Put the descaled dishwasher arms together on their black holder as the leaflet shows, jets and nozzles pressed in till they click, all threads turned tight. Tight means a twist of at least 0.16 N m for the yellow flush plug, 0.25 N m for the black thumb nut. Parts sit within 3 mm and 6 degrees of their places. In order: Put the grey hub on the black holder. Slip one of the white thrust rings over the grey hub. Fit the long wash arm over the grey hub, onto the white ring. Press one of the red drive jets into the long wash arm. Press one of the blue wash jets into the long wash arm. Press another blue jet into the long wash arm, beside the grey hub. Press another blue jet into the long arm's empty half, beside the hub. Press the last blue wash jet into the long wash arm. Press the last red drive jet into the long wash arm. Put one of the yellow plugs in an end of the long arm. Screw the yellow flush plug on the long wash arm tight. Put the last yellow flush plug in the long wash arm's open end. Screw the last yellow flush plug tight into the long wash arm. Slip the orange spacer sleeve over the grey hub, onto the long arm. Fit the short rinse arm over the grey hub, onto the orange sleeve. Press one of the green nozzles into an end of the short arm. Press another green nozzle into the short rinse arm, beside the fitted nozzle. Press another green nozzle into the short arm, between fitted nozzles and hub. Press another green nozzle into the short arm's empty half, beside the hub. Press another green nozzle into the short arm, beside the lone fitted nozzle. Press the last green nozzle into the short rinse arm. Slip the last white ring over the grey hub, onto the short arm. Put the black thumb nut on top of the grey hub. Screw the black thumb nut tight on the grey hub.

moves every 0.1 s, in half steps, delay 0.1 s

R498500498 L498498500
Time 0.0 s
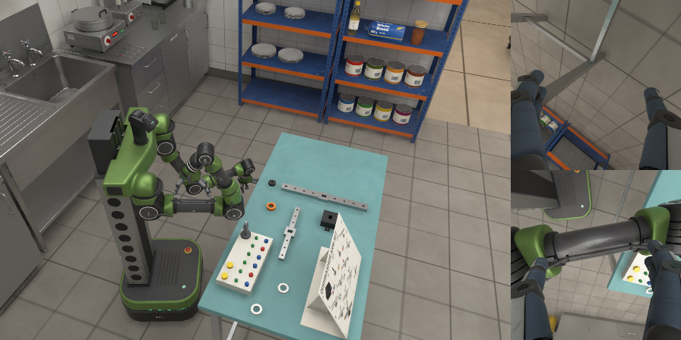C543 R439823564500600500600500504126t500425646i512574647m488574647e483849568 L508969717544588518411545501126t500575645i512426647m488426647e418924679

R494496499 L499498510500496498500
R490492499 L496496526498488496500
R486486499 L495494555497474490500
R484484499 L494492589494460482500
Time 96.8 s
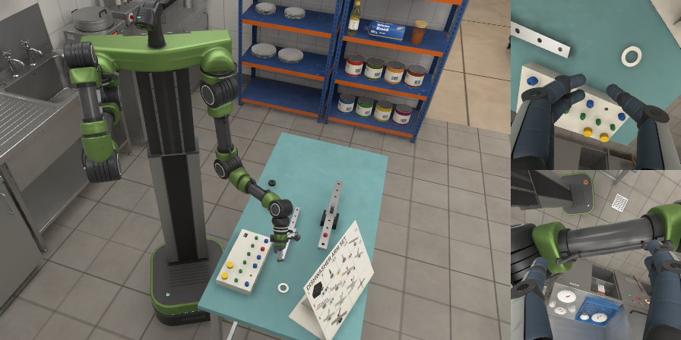C543 R373695538500600500518500402126t500425646i512574647m488574647e385718489 L533862509501600502501502400027t500523646i512479646m488479646e477806592

L362510412
L372532419
L387552428
L417560447
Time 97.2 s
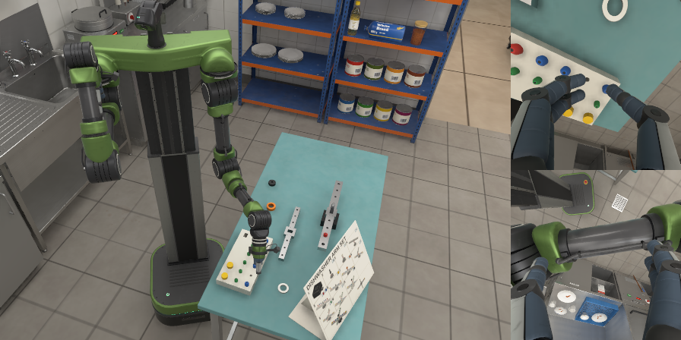C543 R373695538500600500518500402126t500425646i512574647m488574647e385718489 L511865495500600501501501400027t500523646i512479646m488479646e474807591

L445554465
L470536483
hold
hold
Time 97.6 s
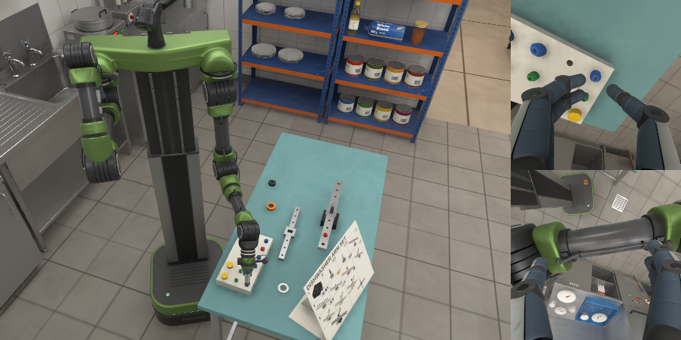C543 R373695538500600500518501402126t500425646i512574647m488574647e385718489 L502873489500600501501501400027t500523646i512479646m488479646e474806587

L500500502498500500500
hold
hold
L500510502
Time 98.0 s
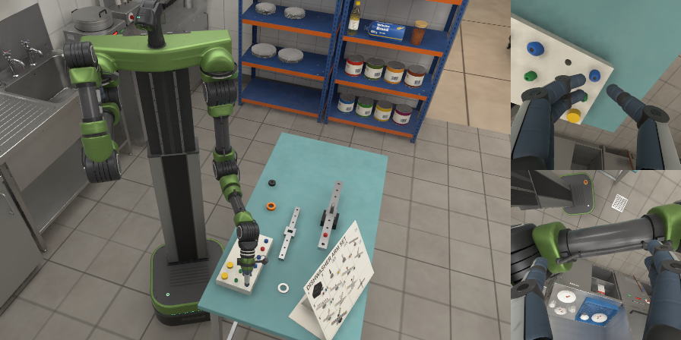C543 R373695538500600500518500402126t500425646i512574647m488574647e385718489 L502874488500600500501500400027t500523646i512479646m488479646e474806587

L500524502
L500540502
L500548502
L500544502
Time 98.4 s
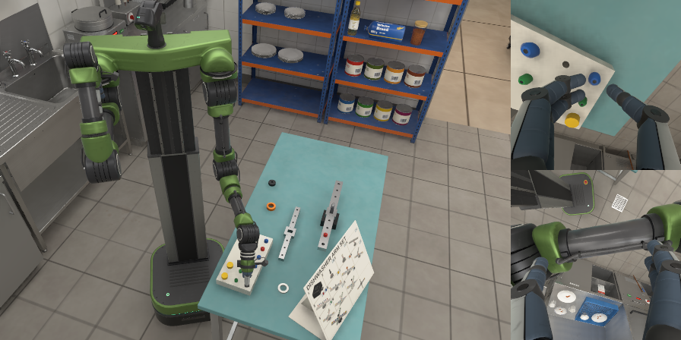C543 R373695538500600500518501402126t500425646i512574647m488574647e385718489 L502878488500600500501500400027t500523646i512479646m488479646e474806587

L500532502t500496500i500504500m500504500
Lt500495500
L500508502t500495500i500504500m500504500
Lt500495500i500504500m500504500
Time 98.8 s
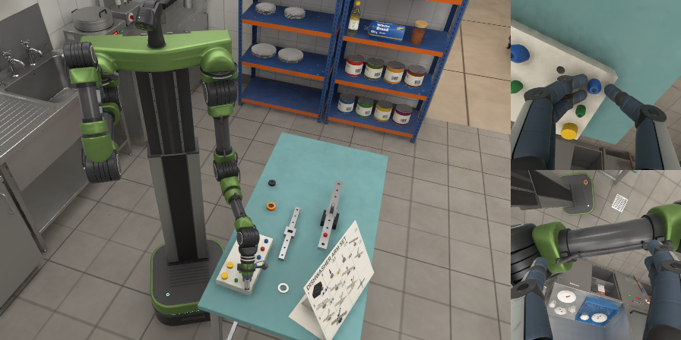C543 R373695538500600500518501402126t500425646i512574647m488574647e385718489 L502883488500600500501500400020t500519646i512482646m488482646e475806585

Lt500495500i500504500m500504500
Lt500495500i500504500m500504500
Lt500499500i500504500m500502500
L498498502t500499499i500501500m500501500
